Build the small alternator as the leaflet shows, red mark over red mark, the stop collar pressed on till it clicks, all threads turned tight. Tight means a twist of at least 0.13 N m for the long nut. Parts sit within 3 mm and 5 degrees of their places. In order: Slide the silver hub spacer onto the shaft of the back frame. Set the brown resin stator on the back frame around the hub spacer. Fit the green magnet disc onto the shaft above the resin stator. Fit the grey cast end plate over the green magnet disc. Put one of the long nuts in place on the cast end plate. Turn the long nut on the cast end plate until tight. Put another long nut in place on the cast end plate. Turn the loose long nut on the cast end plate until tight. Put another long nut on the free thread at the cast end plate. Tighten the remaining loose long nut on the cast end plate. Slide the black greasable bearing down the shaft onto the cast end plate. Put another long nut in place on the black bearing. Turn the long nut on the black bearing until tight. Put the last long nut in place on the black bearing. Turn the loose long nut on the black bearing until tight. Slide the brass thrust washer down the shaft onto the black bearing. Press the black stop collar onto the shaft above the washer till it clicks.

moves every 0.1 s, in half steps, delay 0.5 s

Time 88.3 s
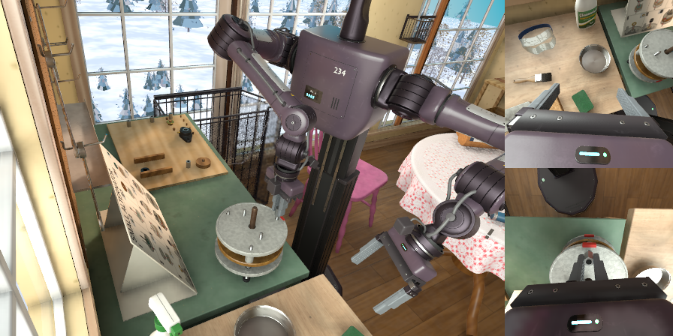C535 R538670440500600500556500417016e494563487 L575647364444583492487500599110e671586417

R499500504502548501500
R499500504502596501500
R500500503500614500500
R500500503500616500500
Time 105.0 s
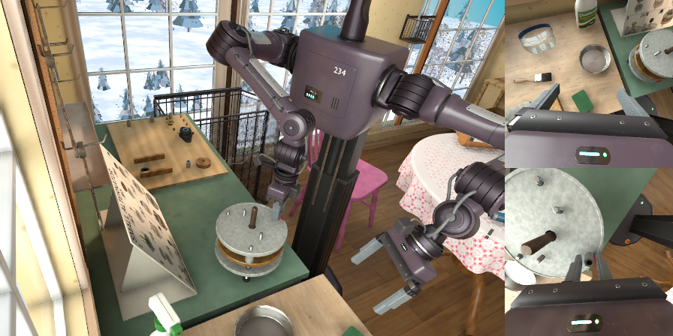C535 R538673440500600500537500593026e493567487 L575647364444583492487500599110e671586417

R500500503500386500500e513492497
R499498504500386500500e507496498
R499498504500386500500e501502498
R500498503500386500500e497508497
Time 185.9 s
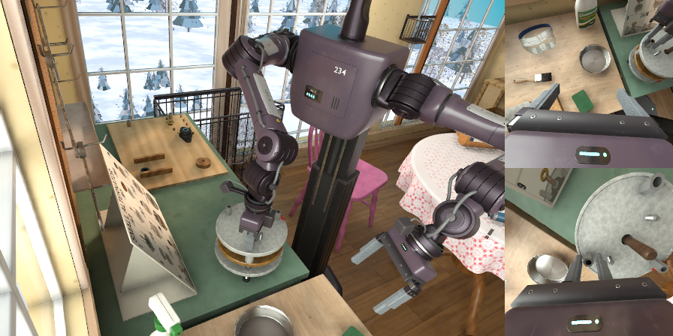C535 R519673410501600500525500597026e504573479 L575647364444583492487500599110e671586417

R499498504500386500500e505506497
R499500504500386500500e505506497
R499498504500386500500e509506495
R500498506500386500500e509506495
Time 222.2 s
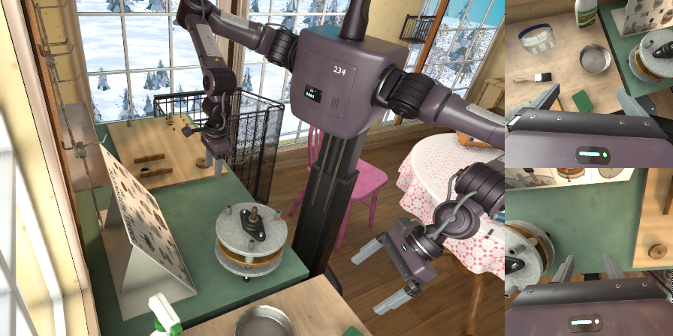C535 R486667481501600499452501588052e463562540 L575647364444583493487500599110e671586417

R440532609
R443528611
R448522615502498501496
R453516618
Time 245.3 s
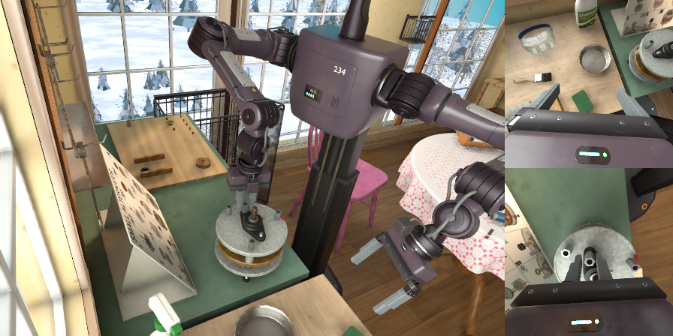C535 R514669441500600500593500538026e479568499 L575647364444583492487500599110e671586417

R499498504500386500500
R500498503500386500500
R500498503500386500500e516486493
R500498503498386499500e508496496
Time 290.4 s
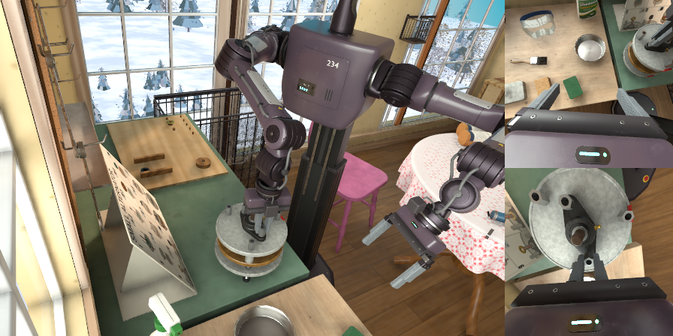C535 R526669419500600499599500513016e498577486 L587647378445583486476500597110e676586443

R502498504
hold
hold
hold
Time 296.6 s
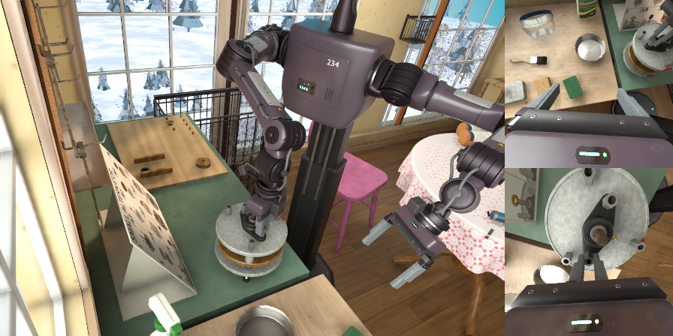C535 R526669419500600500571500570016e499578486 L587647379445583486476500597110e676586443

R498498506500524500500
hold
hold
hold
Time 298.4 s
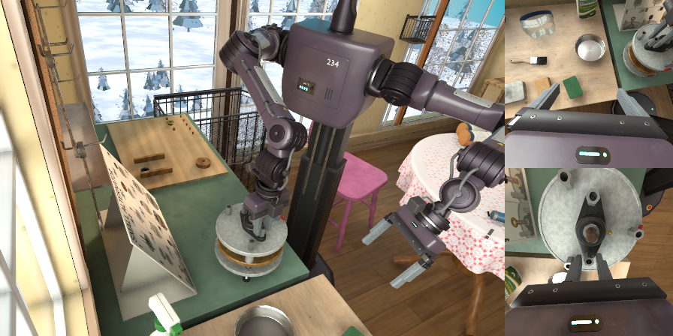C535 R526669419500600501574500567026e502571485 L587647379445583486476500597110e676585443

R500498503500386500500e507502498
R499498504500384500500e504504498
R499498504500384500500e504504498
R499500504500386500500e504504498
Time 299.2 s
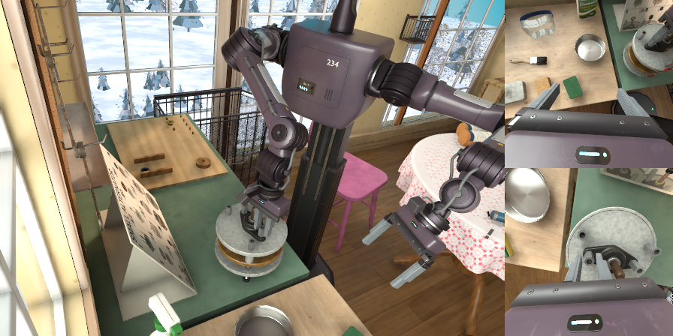C535 R526669419500600500421500561026e503570485 L587647379445583486476500597110e676586443

R499498504500386500500e507502498
R499496504500386500500e507500498
R499498504500386500500e508502496
R499498504500384500500
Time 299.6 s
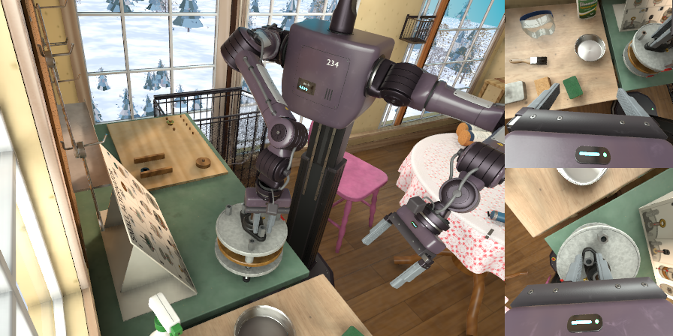C535 R526669419500600500402500479026e502570485 L587647379445583486476500597110e676586443

R499498504500392500474
R500498503500434500500
hold
hold
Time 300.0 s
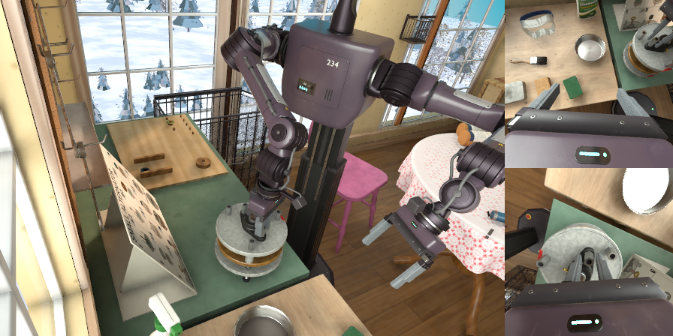C535 R526669419500600500453500412026e502570485 L587647379445583486476500597110e676586443

R499498504500500500500
hold
hold
hold
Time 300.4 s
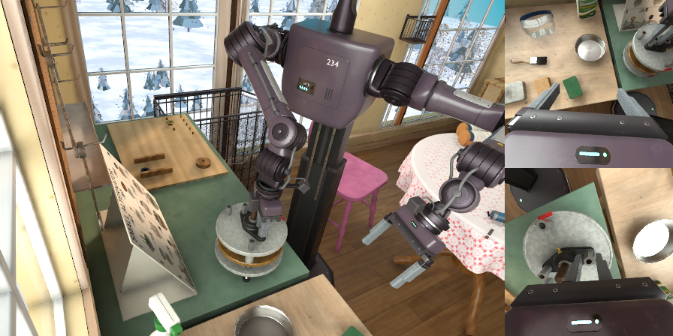C535 R526669419500600500523500403026e504566486 L587647379445583486476500597110e676586443

hold
hold
R499498502
hold
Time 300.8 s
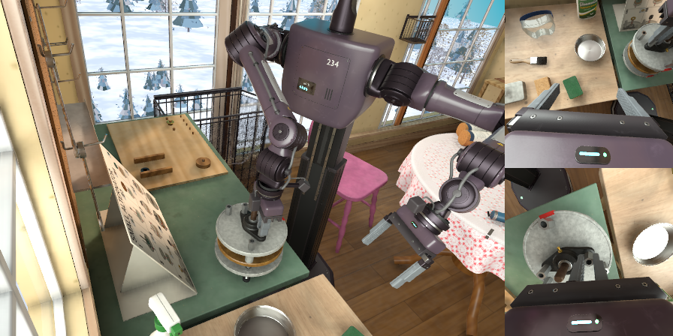C535 R526669419500600500525500403016e505566485 L587647379445583486476500597110e676586443

hold
R499498502500548500500
R499498502500598500500
R497498500498614499500
R497498500498616499500
R497498500500616500500
R497498500499616502500
R497498500499616502500
R497498500499616502500e500518497
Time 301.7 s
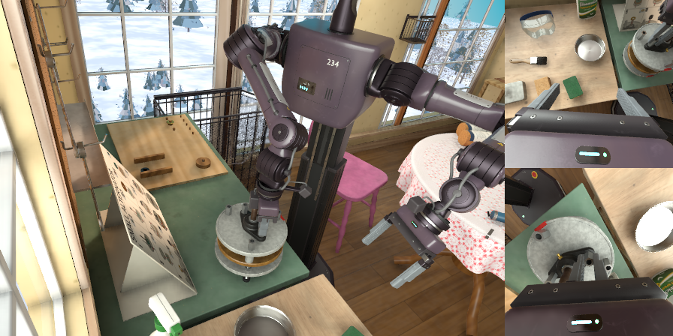C535 R526669419500600500489500401016e503569485 L587647379445583486476500597110e676586443

R496498502499616502500e501506498
R496498502499616502500e504502498
R496498502499616502500e505504497
R496498502499616502500e508500496
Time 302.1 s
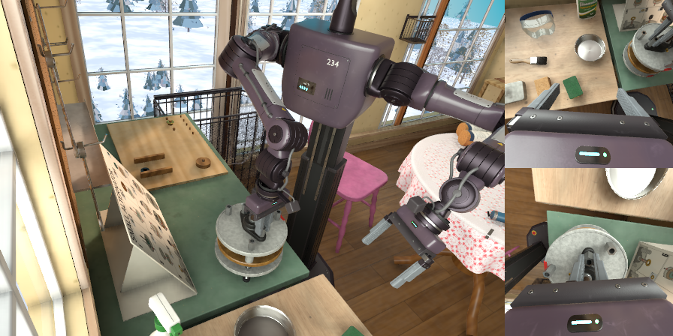C535 R526669419500600500417500444016e501576485 L587647379445583486476500597110e676586443

R496498502499616502500e508500496
R497498503499616502500e507498498
R497498503500616500500e507502498
R497498503500616500500e505504497
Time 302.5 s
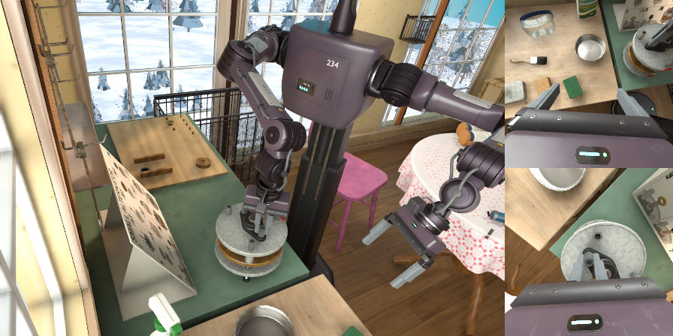C535 R526669419500600500404500528016e500578485 L587647379445583486476500597110e676586443

R497498503500616500500e508500496
R497498503500616500500e508500496
R497498503502616501500e511506496 Le498504496
R497498503500616500500e507504498
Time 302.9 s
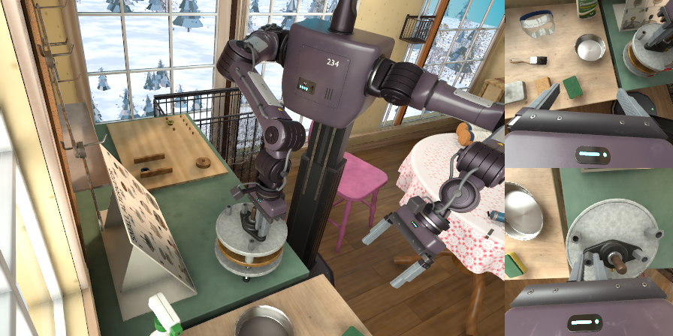C535 R526669419500600500459500591016e499578485 L587647379445583486476500597110e676586443

R497498503500616500500e507502498
R500498503500616500500e514500496
R500498503500616500500e508502496
R500498503500608500510e508504496
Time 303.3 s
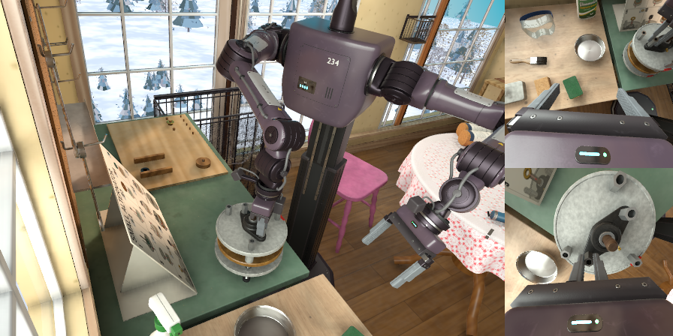C535 R526670419500600500544500590016e499578485 L587647379445583486476500597110e676585443

R499498502500568500500
R499498502500524500500
hold
hold
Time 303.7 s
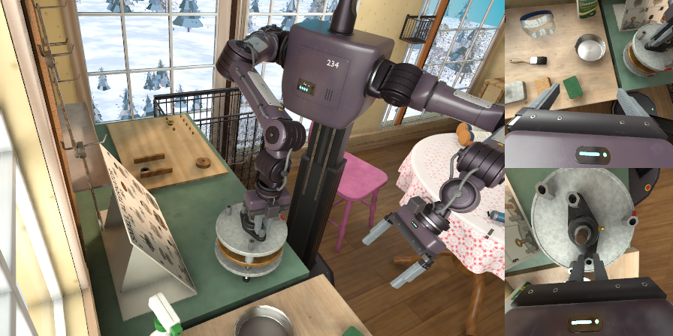C535 R526670419500600500597500524016e499578486 L587647379445583486476500597110e676586443

hold
hold
hold
hold
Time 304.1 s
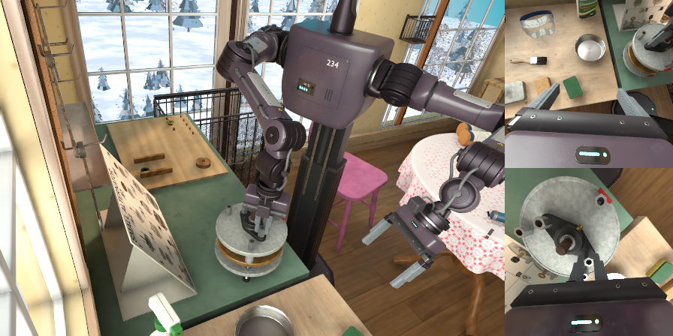C535 R526670419500600500596500472016e499579485 L587647379445583486476500597110e676586443

hold
hold
R499500504500452500500
R500500506500404500500e517476496
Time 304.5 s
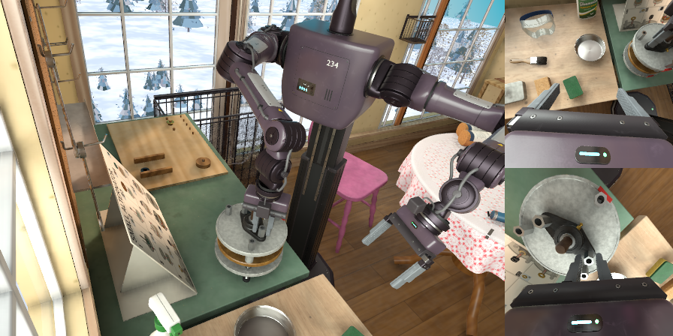C535 R526670419500600500596500473026e500578485 L587647379445583486476500597110e676586443

R500498506500388500500
R499496504500386500500
R499498504500384500500
R499498504498386499500e513488497
R500498506498386499500e507498498
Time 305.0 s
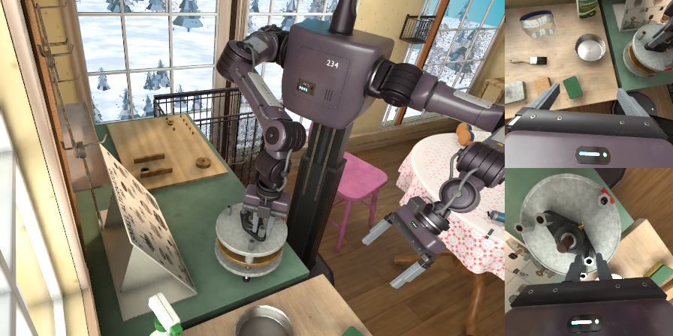C535 R526670419500600500599500487026e500578485 L587647379445583486476500597110e676586443

R499498504500386500500e507500498
R499498504500386500500e508504496
R499498504500386500500e505508497
R499498504500386500500e505508497
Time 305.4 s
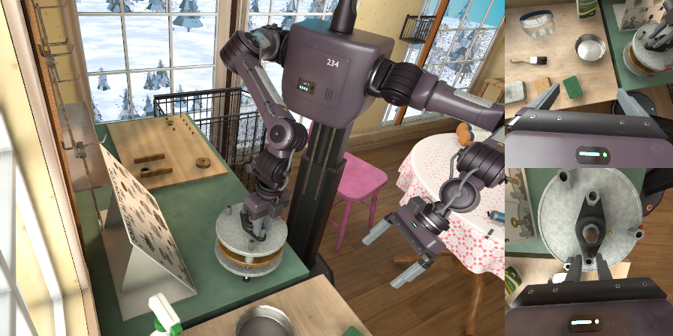C535 R526670419500600500574500567026e502571485 L587647379445583486476500597110e676586443

R499498504500386500500e507500498
R499498504498386499500e508502496
R500498503498384499500e508504496
R499500504500384500500e508504496
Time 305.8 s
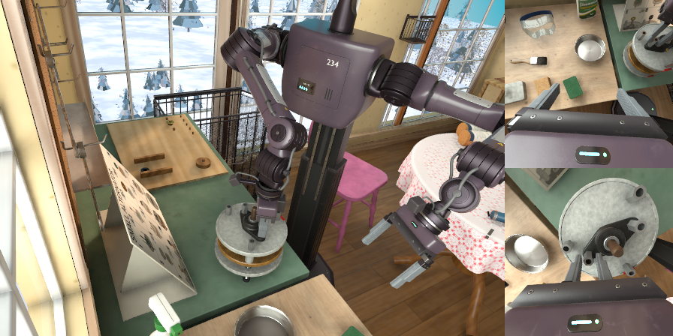C535 R526669419500600500496500600026e502570485 L587647379445583486476500597110e676586443

R499500504500386500500e508504496
R499498504500386500500e508504496
R499498504500386500500e507502498
R500498503500386500500e504506498
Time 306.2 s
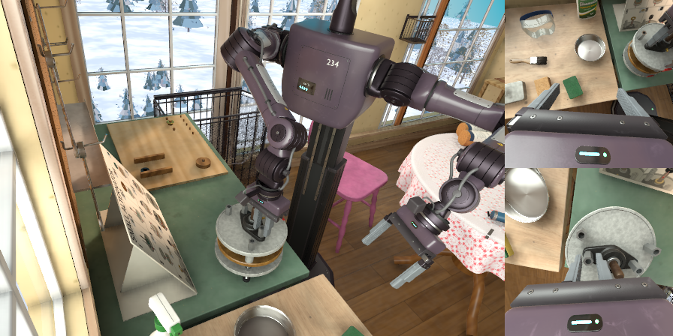C535 R526669419500600500421500562026e502570485 L587647379445583486476500597110e676586443

R502498504500384500500e505508497
R500498506500384500500e504504498
R499498504500386500500e504504498
R497498503500386500500
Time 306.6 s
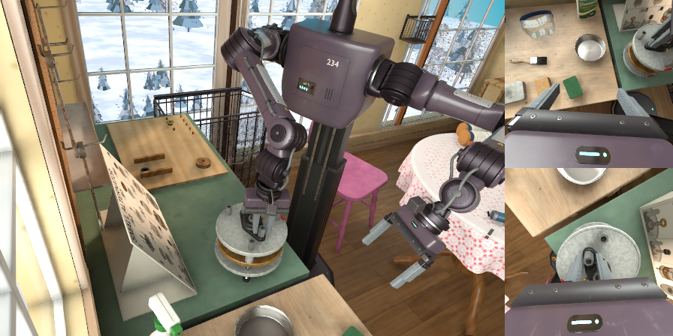C535 R526670419500600501402500479026e502570485 L587647379445583486476500597110e676586443

R499500504500394500474
R502498504500434500500
R499498504500478500500
hold
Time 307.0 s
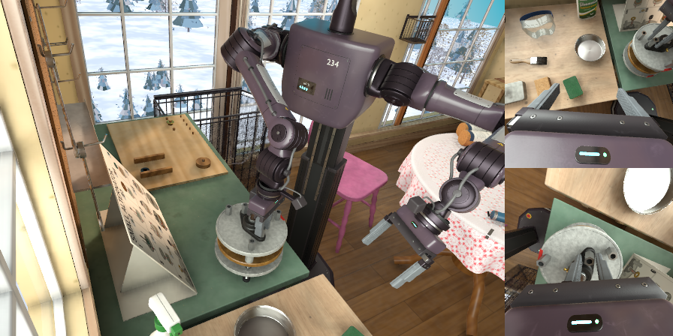C535 R526669419500600500454500411026e502570485 L587647379445583486476500597110e676586443

hold
R498500506500500500500
hold
hold
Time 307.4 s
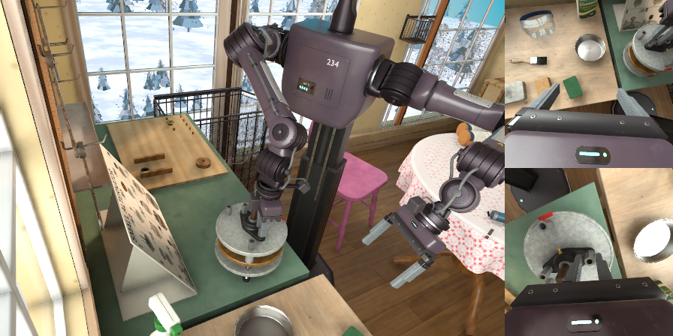C535 R526669419499600500523500403022e504567485 L587647379445583486476500597110e676586443

R497500503500550500500
R497500503500598500500
R497500503498614499500
R497500503498614499500
R497500503500614500500
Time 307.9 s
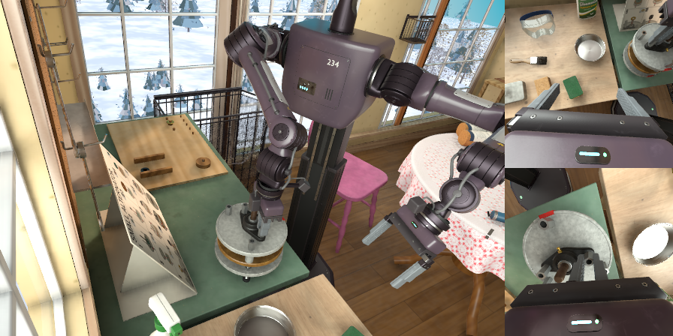C535 R526669419500600500525500403016e504566486 L587647379445583486476500597110e676586443

R497500503500616500500
R496500505500616500500
R496500505500614500500e503514497
R496500505500614500500e503504497
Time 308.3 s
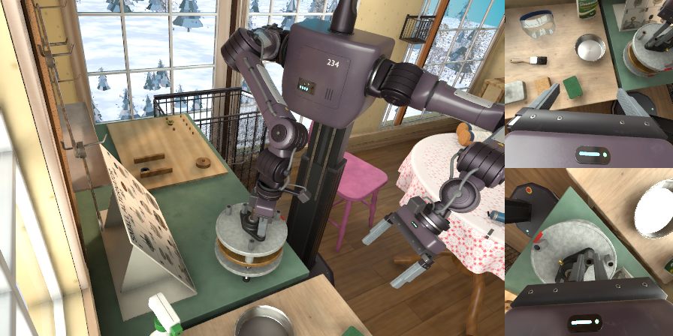C535 R526669419500600500468500405016e502571485 L587647379445583486476500597110e676586443

R496500505500614500500e505502497
R496500505500616500500e505502497
R496500505499616502500e504500498
R496500505499614502500e507504498
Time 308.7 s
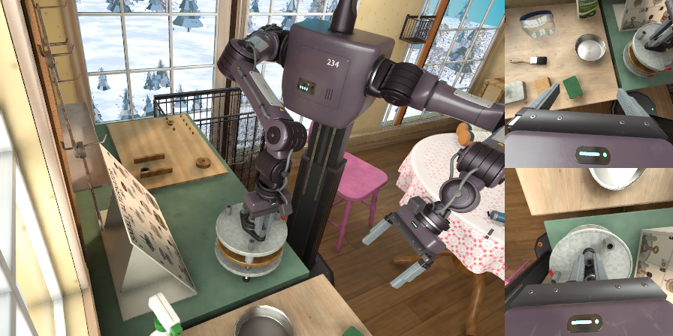C535 R526670419500600500407500464016e500578485 L587647379445583486476500597110e676586443

R495500506500614500500e507504498
R495500506500614500500e510502498
R495500506500614500500e507498498
R496500507500614500500e507502498
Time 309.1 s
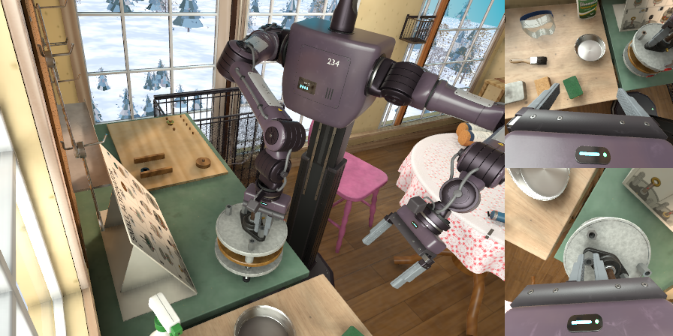C535 R526670419500600500413500549016e499578485 L587647379445583486476500597110e676585443

R498500506502612501500e509504495 Le497488495
R498500506502596501500
R498500506500578500500e508502496
R498498506500558500500
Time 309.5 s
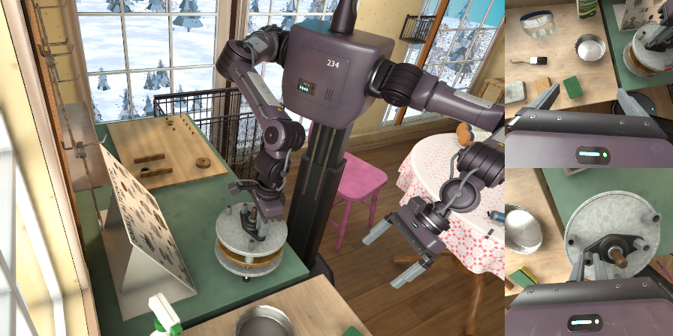C535 R526670419501600500481500598016e499578486 L587647379445583486476500597110e676586443

R498498506502540501500
R498498506500522500500
R498498506500510500500
hold
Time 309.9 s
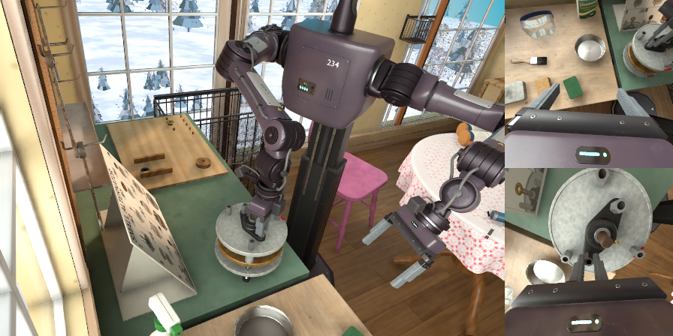C535 R526670419500600500558500582016e498579486 L587647379445583486476500597110e676585443

hold
R497498503500502500513
hold
hold
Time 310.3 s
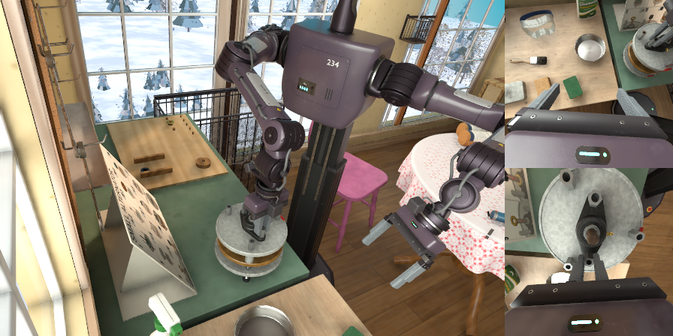C535 R526670419500600500580500560017e498579486 L587647379445583486476500597110e676586443

hold
hold
hold
hold
R500498506
